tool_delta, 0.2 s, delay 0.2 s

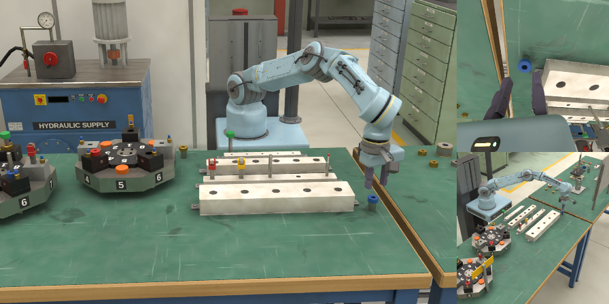R 349 573 1117, -1 100 -1, -92 -1 -39, 35. Base. Camera 655, 0 40 92, 100 0 0

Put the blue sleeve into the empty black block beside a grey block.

R501500528500500500500 B500500500
